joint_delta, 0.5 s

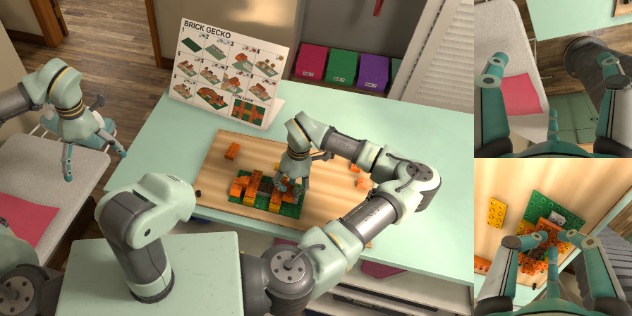R joints 88 63 -91 115 -126 107 40, 431 -325 77, 0 0 -100, -93 36 0, 21, tips 0 -18 146, 15 8 147, -18 10 147. L joints 108 45 -89 109 -116 122 -67, 451 218 235, 0 0 -100, 0 -100 0, 142, tips 0 82 147, 71 -41 147, -71 -41 147. Torso joints 370. Base. Camera -209 -106 970, 65 -6 -76, -7 -100 2

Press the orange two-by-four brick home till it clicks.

R500500500500500500500483t500510501i491495500m507495500
